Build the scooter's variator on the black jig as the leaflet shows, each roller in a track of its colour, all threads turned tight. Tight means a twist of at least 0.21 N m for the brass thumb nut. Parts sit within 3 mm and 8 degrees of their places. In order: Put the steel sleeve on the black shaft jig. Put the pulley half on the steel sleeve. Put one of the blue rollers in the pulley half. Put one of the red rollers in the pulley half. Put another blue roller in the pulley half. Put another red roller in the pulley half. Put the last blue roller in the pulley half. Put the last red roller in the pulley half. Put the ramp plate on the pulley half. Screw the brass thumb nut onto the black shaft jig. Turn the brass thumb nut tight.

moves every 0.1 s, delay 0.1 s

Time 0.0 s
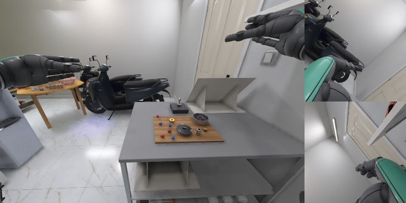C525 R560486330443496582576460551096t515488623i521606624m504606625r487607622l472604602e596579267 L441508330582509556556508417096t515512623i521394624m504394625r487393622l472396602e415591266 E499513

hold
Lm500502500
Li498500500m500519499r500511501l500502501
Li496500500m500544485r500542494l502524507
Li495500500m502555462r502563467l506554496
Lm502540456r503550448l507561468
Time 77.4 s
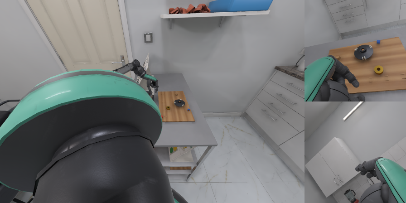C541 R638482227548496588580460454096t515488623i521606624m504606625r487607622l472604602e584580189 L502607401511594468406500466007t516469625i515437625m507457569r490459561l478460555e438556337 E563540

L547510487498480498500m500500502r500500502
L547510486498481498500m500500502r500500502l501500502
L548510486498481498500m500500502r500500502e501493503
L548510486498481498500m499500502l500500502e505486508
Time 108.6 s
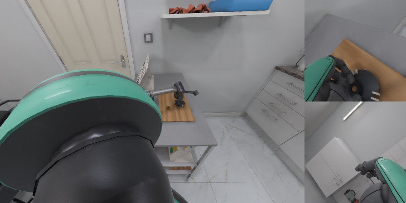C541 R638482227548496588580460454096t515488623i521606624m504606625r487607622l472604602e584579189 L550634402500600500467500406011t517472606i518436607m506457567r491460559l479460554e467574339 E563540

Lm500500497r500499498l500499498
hold
L500501500
L500493500m500499499r499499499
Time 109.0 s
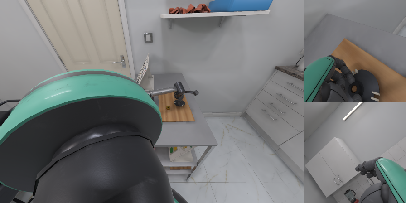C541 R638482227548496588580460454096t515488623i521606624m504606625r487607622l472604602e584579189 L550634402500600500467500406011t517472606i518436607m506457564r490459557l478459552e467574339 E563540

L500482501
L498466501
L492455501i501506497m500499500r500498499
L479454504
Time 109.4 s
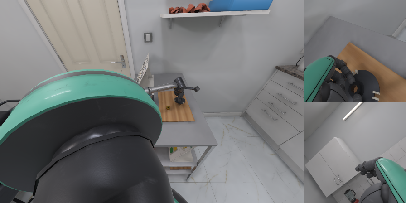C541 R638482227548496588580460454096t515488623i521606624m504606625r487607622l472604602e583579189 L549624402500600500467500406011t518472607i518436608m506456563r490458556l478459551e465571340 E563540

L468459507500499500500e469466507
L467471507
L472481505
L475485505500499500500e481448504
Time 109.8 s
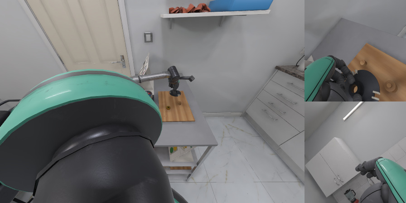C541 R638482227548496588580460455096t515488623i521606624m504606625r487607622l472604602e584579189 L538610404500600500468501405011t518472607i518436607m506455563r490457556l478459551e454558344 E563540

L477486504e491423505
L471483505e499411499
L461481507e498423490
L452482509500498500500
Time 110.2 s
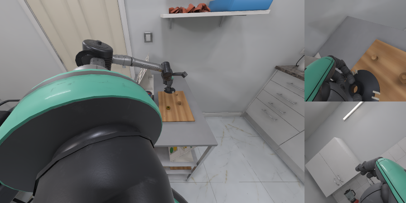C541 R638482227548496588580460454096t515488623i521606624m504606625r487607622l472604602e584579189 L526604406500600501468501405011t518472607i518436607m506455563r490457556l478459551e449529345 E563540

L446488509
L445495509499498500500
L445502510t499496498
L447509509500499501500
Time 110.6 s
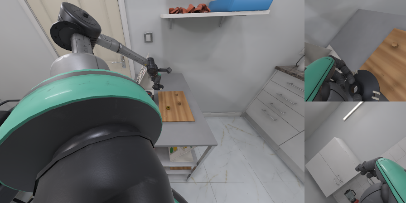C541 R638482227548496588580460454096t515488623i521606624m504606625r487607622l472604602e584580189 L504601410500600500471500404011t518472607i518436607m506455563r490457556l478459551e446508338 E563540

L448514509500499501500
L450517508500498501500
L453517507
L461514506
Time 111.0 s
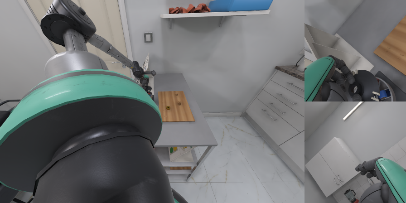C541 R638482227548496588580460455096t515488623i521606624m504606625r487607622l472604602e584579189 L483607414500600500473500404011t517472607i518436607m506455563r490457556l478459551e443505335 E563540

L472510504
L484505502
L494501501500499501500
hold
